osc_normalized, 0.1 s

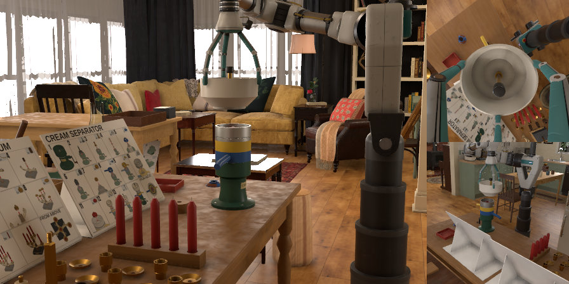R 455 -72 392, 0 0 -100, -43 90 0, 169, tips 0 -89 201, 79 47 199, -79 46 199. Base. Camera 63 1535 457, 26 -95 -15, -96 -26 -1

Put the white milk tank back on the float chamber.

[-0.008, -0.042, -0.040, 0.000, 0.000, 0.000, -0.77, 0.000, 0.000, 0.000, 0.000, 0.000, 0.000, 0.000, 0.000, 0.000, 0.000, 0.000, 0.000]
